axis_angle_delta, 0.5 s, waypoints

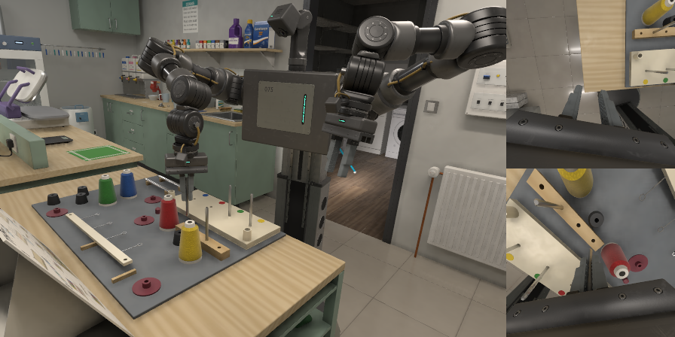R 537 -84 121, 0 0 -100, 75 -66 0, 7. L 473 310 265, 18 -10 -98, -48 -88 0, 30. Base. Camera 1160 506 476, -82 -49 -30, -53 85 4

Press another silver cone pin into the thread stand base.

right position: -9.5 -1.8 -1.0; rotation: 0.64 0.76 -0.12 0.1; gripper: 0.0
left position: 0.0 0.0 0.0; rotation: -0.23 0.48 -0.85 0.5
base: 0.1 0.0 -0.1
